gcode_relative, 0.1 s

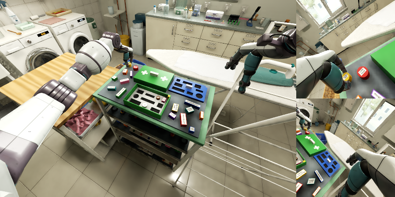R 606 -282 276, 0 0 -100, 100 0 0, 119, tips 21 -14 152, 30 130 154, 6 130 155. L 979 275 43, 0 0 -100, -96 28 0, 16, tips 22 -33 154, 23 -84 155, 9 -54 93. Camera 194 11 574, 64 9 -77, 14 -99 0

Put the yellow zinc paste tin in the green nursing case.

T2 G91 G1 X-5.8 Y-2.5 Z16.3 A0.4 B0.6 C0.0 S0.0
T2 M100 (thumb) 0.0 -4.2 -0.9
T2 M100 (index) 0.8 3.7 -0.9
T2 M100 (middle) 0.8 0.7 -3.8
